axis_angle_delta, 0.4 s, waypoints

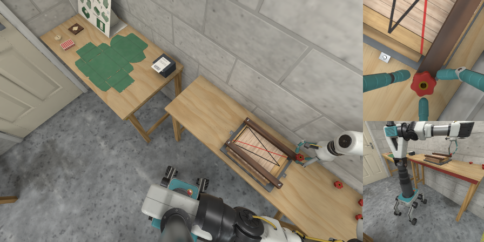R 437 -503 924, 0 0 -100, 91 -42 0, 45, tips 0 -29 199, 25 14 199, -25 15 199. Base. Head 20 69. Camera 104 7 1787, 34 13 -93, 34 -94 -1

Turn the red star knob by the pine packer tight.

position: 0.0 0.0 -0.1; rotation: 0.00 0.00 1.00 12.0; thumb: 0.0 0.1 0.0; index: 0.0 0.0 0.0; middle: 0.1 0.0 0.0
base: 0.0 0.0 0.0
